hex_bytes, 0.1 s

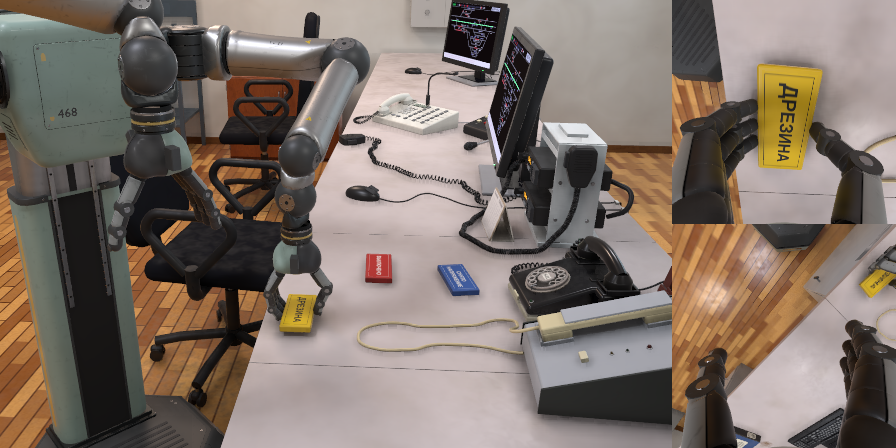R -252 367 891, 0 100 0, 75 0 66, 126, tips 0 -75 145, 23 74 147, 0 74 147, -23 74 147. L -71 639 1138, 1 100 1, 100 0 -6, 55, tips 0 37 144, 23 -35 147, 0 -36 146, -23 -36 146. Camera 666, 0 38 93, 100 0 0

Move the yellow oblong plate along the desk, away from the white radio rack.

8008008008008008000008008008008008008008008008008008008007FF7FE791800800800AE0800800800800800800800800800800800800
